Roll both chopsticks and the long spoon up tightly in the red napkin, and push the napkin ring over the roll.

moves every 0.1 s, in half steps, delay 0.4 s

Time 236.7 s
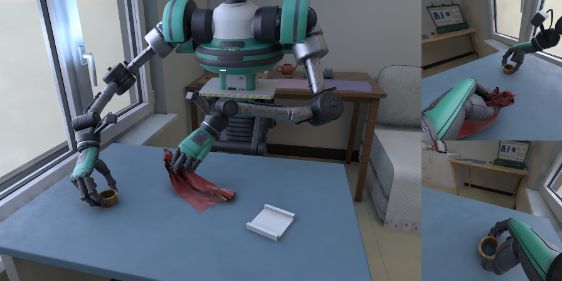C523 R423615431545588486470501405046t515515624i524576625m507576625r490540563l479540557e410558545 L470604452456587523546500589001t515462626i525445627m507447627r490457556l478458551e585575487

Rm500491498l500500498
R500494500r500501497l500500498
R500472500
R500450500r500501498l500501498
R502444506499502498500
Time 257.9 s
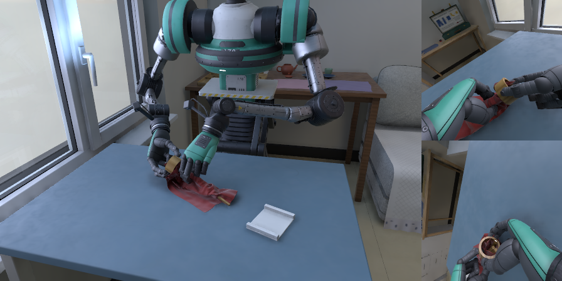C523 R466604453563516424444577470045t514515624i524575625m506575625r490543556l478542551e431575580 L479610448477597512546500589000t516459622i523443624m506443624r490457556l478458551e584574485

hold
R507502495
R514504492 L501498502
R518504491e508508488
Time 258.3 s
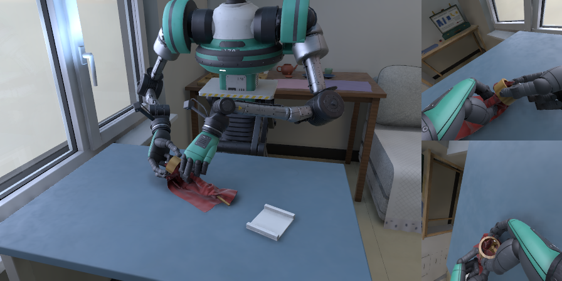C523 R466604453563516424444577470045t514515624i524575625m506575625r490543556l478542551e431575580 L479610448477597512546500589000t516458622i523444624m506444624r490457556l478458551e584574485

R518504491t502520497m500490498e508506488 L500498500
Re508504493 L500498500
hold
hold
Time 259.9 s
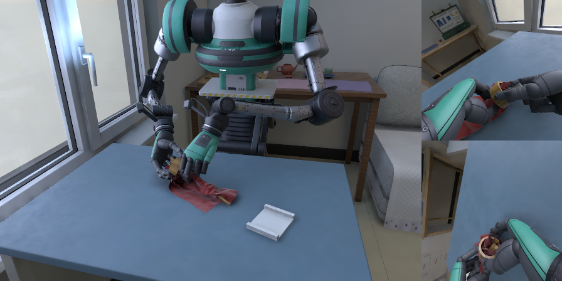C523 R468604452563516424444577470045t515515625i524575625m506575626r490543556l478542551e432576579 L479610448477597512546500589000t516458622i523444624m506444624r490457556l478458551e584574485

hold
hold
Lt500499500
Lt500508503i501492502m500492502r500501501l501501501
Lt499526504i501477503m501476503r500502504l501502505
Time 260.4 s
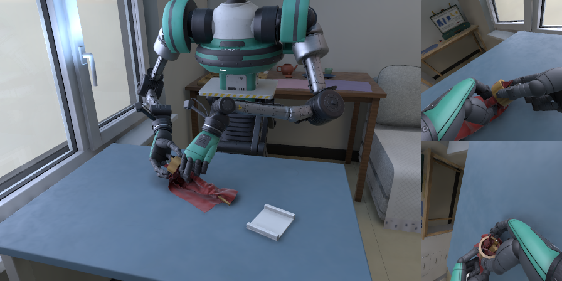C523 R467604453563516424444577470045t515515625i524575625m506575626r490543556l478542551e432575579 L479610448477597512546500589000t516458622i523444624m506444624r490457556l478458551e584574485

Lt499538502i501468502m500472502r500501506l500501505
Lt500532500i500473499m500472499r500501505l500501504
hold
Lm500492499r500500502l500500502
Lr500500502l500500502
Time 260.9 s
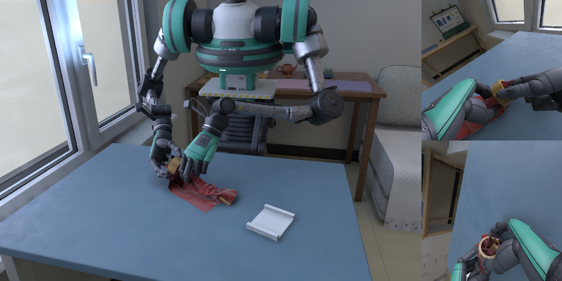C523 R467604453563516424444577470045t515515625i524575625m506575626r490543556l478542551e432575579 L479610448477597512546500589027t515472625i524430627m506430627r490459559l479460554e584574485

L502496499r500500502
L506482498r500500502
L509468495l501500501
L509470496498500505500r500501501
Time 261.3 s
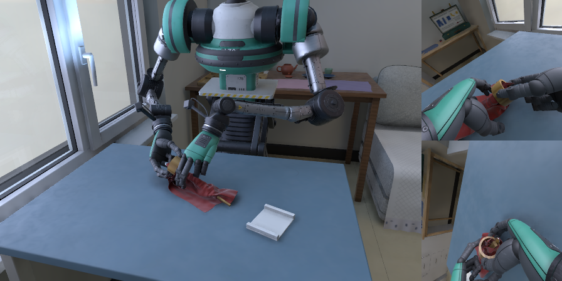C523 R467604453563516424444577470045t515515624i524575625m506575626r490543556l478542551e432575579 L479610448477597512546500589074t515498625i524409625m506408625r490459563l478460557e584574485

L506478500496498512500l500501501
L504484505491496522500
L499486509488496530500
L498490511487496535500e539512536
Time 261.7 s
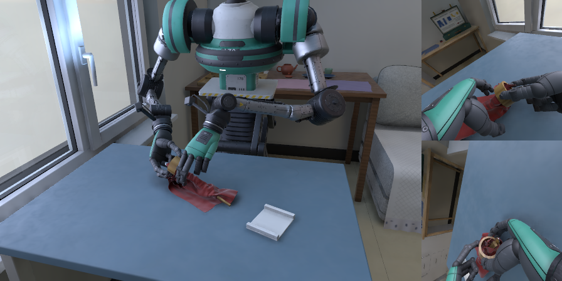C523 R467604453563516424444577470045t515515625i524575625m506575626r490543556l478542551e432575579 L480605447476597512546501589074t515498624i524409625m506408625r490459565l479460559e586573484

L494494513487496535500l501500500e534512540
L494496513487496535500
L494496513487494535500
L494498513487494533500
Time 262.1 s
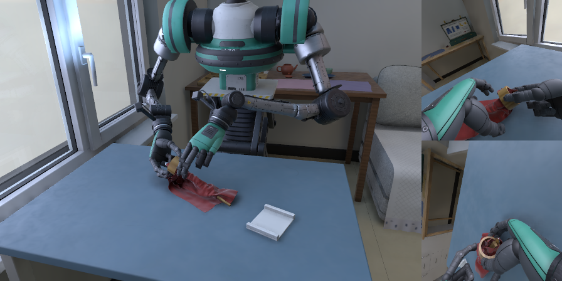C523 R467604453563516424444577470045t515515625i524575625m506575626r490543556l478542551e432575579 L480601448459591504543515589074t515498624i524409625m506408625r490460566l478461560e593575490

L493496511487496533500
L492498512487496535500
L489502511489496532500
L488506509491496522500
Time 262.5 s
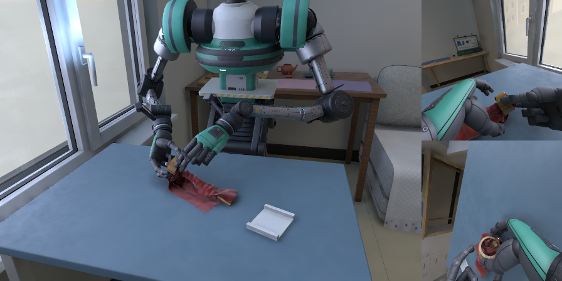C523 R467604453563516424444577470045t515515624i524575625m506575626r490543556l478542551e432575579 L478600451437578494533533588074t515498624i524409625m506408625r490460566l479461560e597579502

L486506503494498513500i500501500
L483508500t500499500m500501500
R500500500 L480510497t500498500i500502500m500502500
L478512498t500495501i500503501
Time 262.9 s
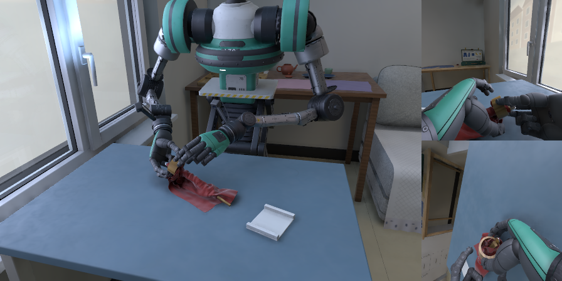C523 R467604453563516424444577470045t515515624i524575625m506575626r490543556l478542551e432575579 L475599452421560486521547586074t515498624i524409625m506408625r490460566l479461560e594584519

L478510500t500499500i500501500
L487506499
L496502500i500499500
L500500500
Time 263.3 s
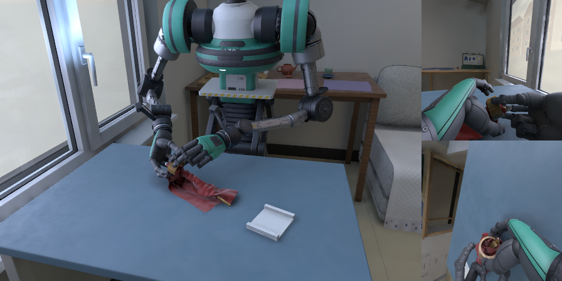C523 R467604453563516424444577470045t515515625i524575625m506575626r490543556l478542551e432575579 L471601452419557485519549585072t515497624i524410625m506410625r490460566l479461560e588586521

hold
hold
hold
L504498499t500499500m500501500
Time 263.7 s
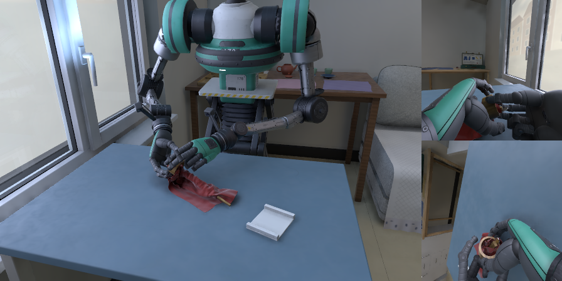C523 R467604453563516424444577470045t515515624i524575625m506575626r490543556l478542551e432575579 L469602452419557485519549585071t515496624i524410625m506410625r490460566l479461560e586586522

L508498499t500494500i500503500m500503500r500499499l500500499
L510498498t500496500i500504500m500504500r500499500l499500500
L511498500t500496500i500502500m500502500l500500499
L506498500t500499500i500501500m500502500r500500501l500500501
Lt500498500i500501500l501500500
Lt500493500i500504500m500504500r500500498l500500499
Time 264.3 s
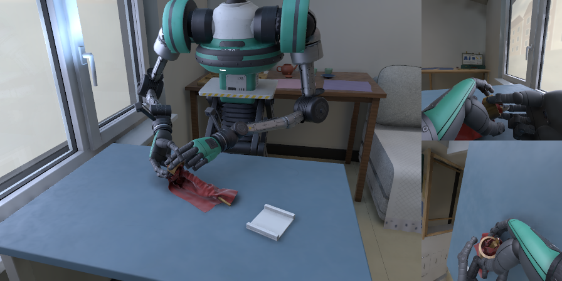C523 R467604453563516424444577470045t515515625i524575625m506575626r490543556l478542551e432575579 L470602452419557485519549585067t515494625i524412626m506412625r490460565l479461559e587586522

Lt499500500i500501500m500501500r500501500l501500500
Lt500499500i500502500m500502500
Lt500496500i500505500m500505500r500500501l500500501
Lt500496500i500505500
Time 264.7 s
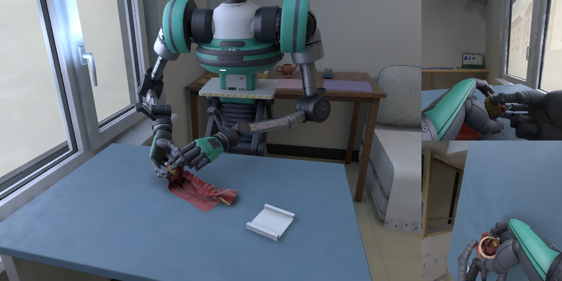C523 R467604453563516424444577470045t515515625i524575625m506575626r490543556l478542551e432575579 L471602452419557485519549585062t515491624i524414626m506414625r490460566l479461559e588586522

Lt500496500i500505500m500505500
Lt500496500i500505500m500505500
Li500505500m501500500
Lt500500499i500501500m500501500
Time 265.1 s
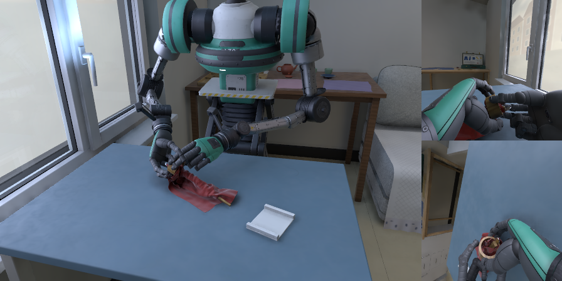C523 R467604453563516424444577470045t515515625i524575625m506575626r490543556l478542551e432575579 L471602452419557485519549585052t515486625i524419626m506420625r490460566l479461560e588586522

Lt500493499i499503499m500504499r500500499l500500499
Lt501487498i499506499m500508498r500500497l501500497
Lt501483498i499508499m500509498
Lr500500497
Lt501483497i499510499m500510498r500500497l501499497
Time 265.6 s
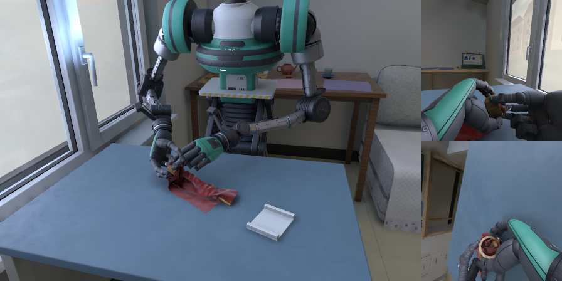C523 R467604453563516424444577470045t515515625i524575625m506575626r490543556l478542551e432575579 L471602452419557485519549585049t515486624i524422626m506421626r490460566l479461560e588586521

hold
Lr500500497
Lr500500497l500500498
Rt501515498i499492499m500492498
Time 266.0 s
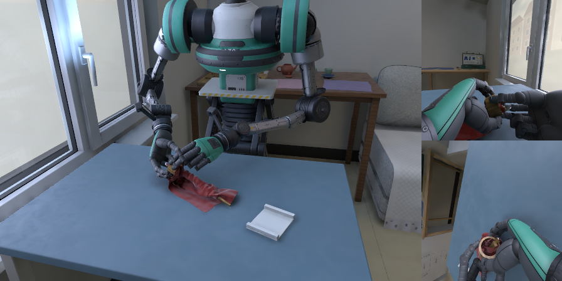C523 R467604453563516424444577470045t515515625i524575625m506575626r490543556l478542551e432575579 L471602452419557485519549585046t515483624i524422625m506422625r490460563l479461557e588586522

Rt500505500i500497500m500497500 Lr499499497l500500498
Rt500499500i500501500m500501500
Rt500499500i500501500
Rt500499500i500502500m500502500 Lr500499499l500499499
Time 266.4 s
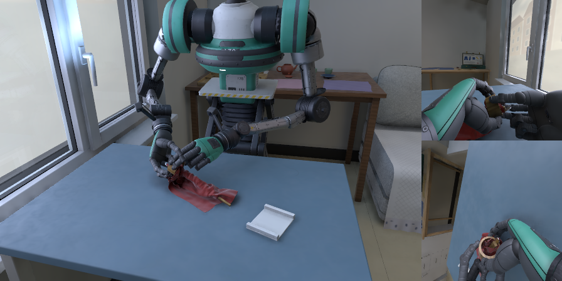C523 R467604453563516424444577470045t515515625i524575625m506575626r490543556l478542551e432575579 L471602452419557485519549585046t515484624i524423625m507422625r491460559l479460553e588586522

Rt500498500i500503500m500503500
Rt500495500i500506500m500508500r500499501l500499501
Ri500506500m500506500r500499502 Li500509499m499509498r500499499l500499499
Rt500499500r500498506l501498505
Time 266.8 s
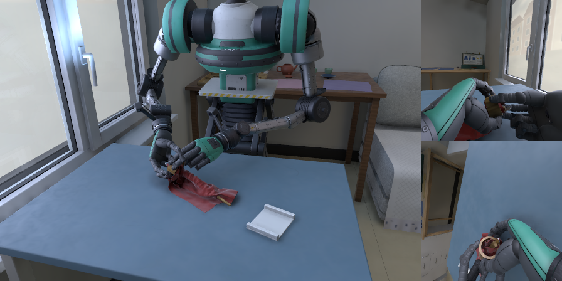C523 R467604453563516424444577470049t515512625i524577626m506577626r490543556l478542551e432575579 L471602452419557485519549585046t515484624i524423625m507422625r490459557l479460552e588586522

Rr500499504l501499504
R498498501r500498507l501498506
R489494506r500499505
R481490511m500499500r500499505l500499504
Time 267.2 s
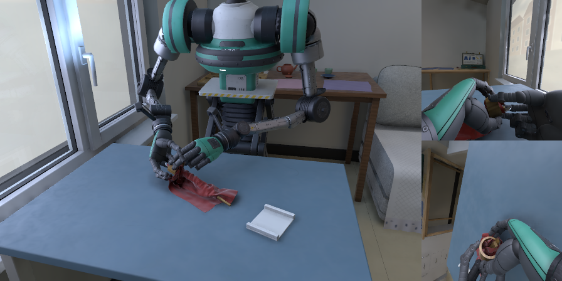C523 R467604453563516424444577470060t514508625i524583626m506583626r490542558l478541552e432575579 L471602452419557485519549585046t515484624i524423626m506423625r490458556l478458551e588586522

R479488512503498503500t500501500r500500502
R481490511507496506500t500502500i500498500
R482490509514494514500t501503500m500498499
R484490508521492522500t501508500i500496500m500495499r500501498l501501498
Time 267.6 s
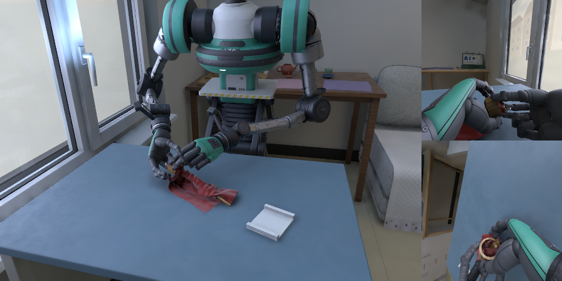C523 R465603454563516424444577470059t515510625i524583626m506583626r490540565l479539558e430574581 L471602452419557485519549585046t515484624i524423626m506423625r490458556l478458551e588586522

R486492508524490525500t500501500i500499500m500499500r500500501l501500500
R488494507524490525500t500505500i500497500m500496500r500500499l501500499
R489494504525490527500t500499500i500499500m500499500r500500501l500500501e472488455
R491494504525490527500t500502500i500497500m500498500
